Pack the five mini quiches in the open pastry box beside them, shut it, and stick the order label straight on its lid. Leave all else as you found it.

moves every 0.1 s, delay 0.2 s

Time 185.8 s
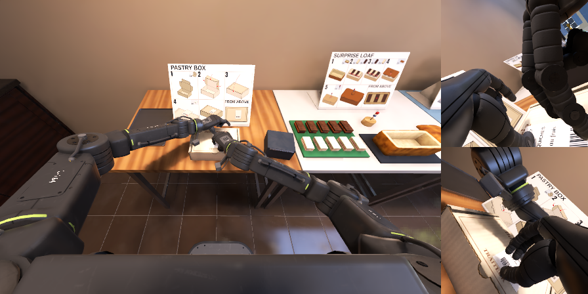C553 R496618346483591537456460580017t512525605i520554605m505554605r491533556l482533550e582599281 L503618369562576521434564461033t513492602i512430605m506463562r491466555l482467550e416571301 E500553

R557471476506500517500e564480456 L500503469t501511500
R566473475507501522500m500505500e570475440 L501503469t503511500
R571475474508500524500 L504503471t504511500
R572476474509500525500 L507503474t505511500
R571477474509500525500 L512503485499499499500t505511500
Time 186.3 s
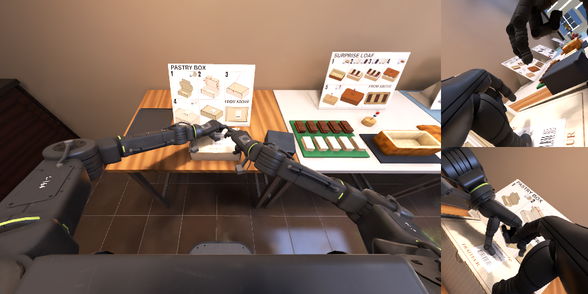C553 R512607339470586541463450578059t512504605i520575605m505575605r491533556l482533550e601593270 L503618359562576521434564461034t509492602i512430605m506463562r491466555l482467550e409572296 E500553

R566478474509499524500 L515503496t505510500
R555482477507498520500 L513503509
R542488482505498515500 L509503518500500500500t504509500
R527494489503499509500 L505503525t503508500
R515498495 L502503529
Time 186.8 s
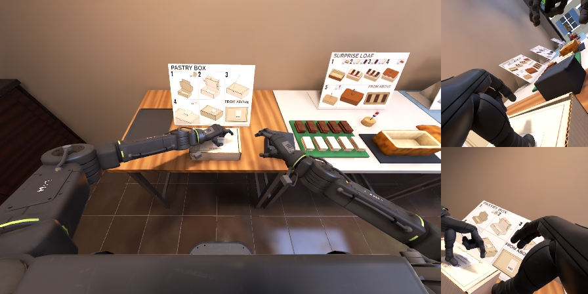C553 R535598331448569550481434572060t512503605i520576605m505576605r491533556l482533550e619582241 L506618355562576521434564460036t512495602i512430605m506463562r491466555l482467550e409575296 E500553

L501503530t496507500
L499503530
L499502530t491506500
L498502529
L491502523t488506499
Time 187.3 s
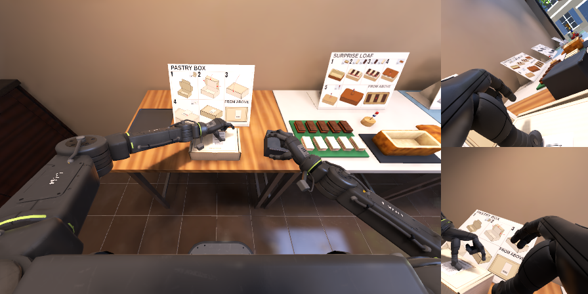C553 R543596328440561551487429570060t512503605i520576605m505576605r491533556l482533550e619582232 L507618365561576520434564460037t521495602i512430605m506463562r491466555l482467550e416572301 E500553

L484502516t489507499
L476503509t489507499
L472502503t490507499
L476502494
L482502485
